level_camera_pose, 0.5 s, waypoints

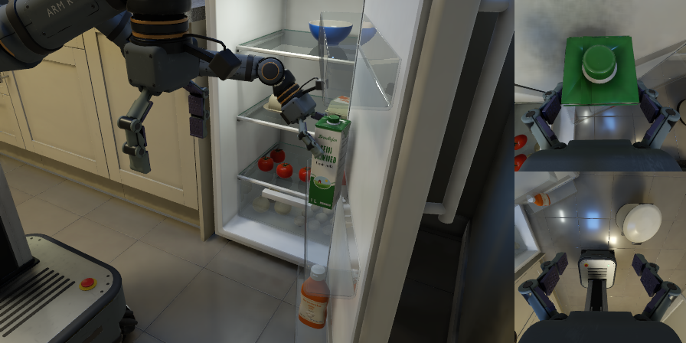R -108 242 474, 0 100 0, -48 0 -88, 106. L 183 429 886, 63 70 -35, -48 -1 -88, 104. Camera 1084, 1 49 87, 100 -2 0
R473561368500600500452500412106 L546607472563570465452499412104

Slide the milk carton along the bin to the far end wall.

L547609471563570466453500412028
